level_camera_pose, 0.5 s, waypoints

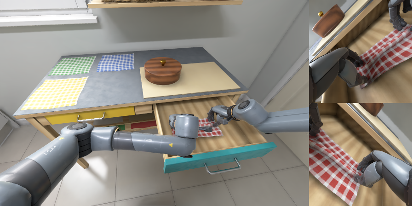R 310 538 397, 1 100 -1, -22 1 98, 20, tips 17 29 123, 25 65 125, 6 66 124, -13 42 64. L 114 537 345, 0 100 0, 9 0 -100, 42, tips 17 -18 124, 26 -77 125, 6 -76 125, -13 -41 64. Base. Head 0 45. Camera 1221, 0 71 71, 100 0 0
R577634349501600499478501598020t500500500i500500500m500500500r500500500 L528634336500600500509500400042t500500500i500500500m500500500r500500500 B500500500 E500500

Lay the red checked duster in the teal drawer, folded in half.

R577635351501600499478501598033t499491500i500505500m500503501r500498503 L528634338500600500509500400056t500504499i501492499m500490500r500501502
